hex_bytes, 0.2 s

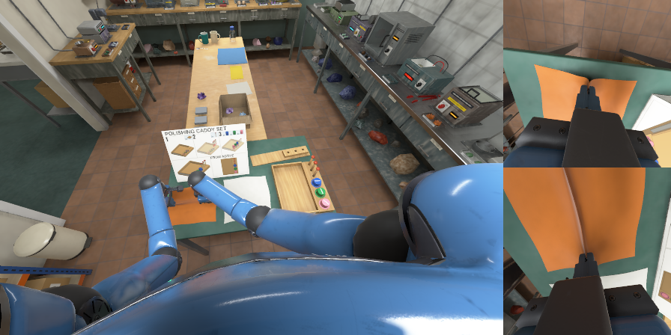R -223 830 333, 0 100 0, -8 0 100, 3. L -411 830 313, 0 100 -1, -7 1 100, 3. Base. Head -12 57. Camera 869, 0 84 54, 100 0 0

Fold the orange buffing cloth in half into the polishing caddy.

8048047AC7E5801800F228028027AB7C97F7800F0A800800800800800
